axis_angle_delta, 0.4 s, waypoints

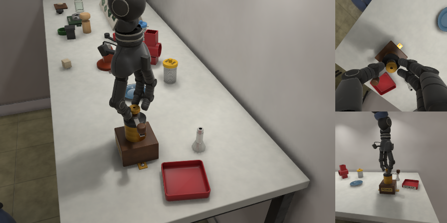R 679 -482 155, 1 0 -100, 88 47 1, 34, tips 0 -29 176, 15 27 178, -15 27 178. Base. Camera 408 -1071 618, 43 68 -59, 85 -53 2

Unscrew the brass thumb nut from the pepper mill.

position: 0.0 0.0 0.0; rotation: 0.00 0.00 -1.00 44.4; gripper: 3.3; thumb: 0.0 0.1 0.0; index: 0.0 -0.1 0.0; middle: 0.0 0.0 0.0
base: 0.0 0.0 0.0
